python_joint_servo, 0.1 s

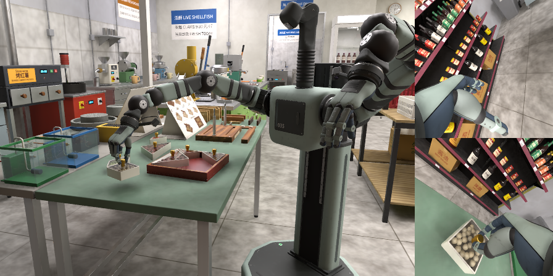R joints 115 6 3 45 -13 -35 -15, 726 -193 91, 0 1 -100, 94 34 1, 6, tips 13 25 104, 13 50 105, 6 37 58, -8 34 51. L joints 171 49 17 85 56 -28 -59, 503 450 263, 1 -1 -100, -100 -8 -1, 81, tips 13 10 103, 18 -89 104, 3 -89 105, -11 -90 102. Torso joints 568. Base. Camera 1069 806 411, -55 -80 -23, -82 57 0
right.servo_j([2.007, 0.101, 0.049, 0.778, -0.223, -0.617, -0.254])
right.gripper.move(0.006)
right.move_thumb(0.013, 0.025, 0.104)
right.move_index(0.013, 0.050, 0.105)
right.move_middle(0.006, 0.037, 0.058)
right.move_ring(-0.008, 0.034, 0.051)
left.servo_j([2.982, 0.849, 0.299, 1.484, 0.976, -0.480, -1.022])
left.gripper.move(0.081)
left.move_thumb(0.013, 0.010, 0.103)
left.move_index(0.018, -0.089, 0.104)
left.move_middle(0.003, -0.089, 0.105)
left.move_ring(-0.011, -0.090, 0.102)
torso.move(0.568)
base.move(0.000, 0.000, 0.000)

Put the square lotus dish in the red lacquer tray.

right.servo_j([2.182, 0.140, 0.013, 0.992, -0.310, -0.603, -0.328])
right.gripper.move(0.000)
right.move_thumb(0.014, 0.037, 0.101)
right.move_index(0.015, 0.038, 0.101)
right.move_middle(0.005, 0.037, 0.055)
right.move_ring(-0.008, 0.034, 0.049)
left.servo_j([2.984, 0.850, 0.299, 1.487, 0.977, -0.479, -1.022])
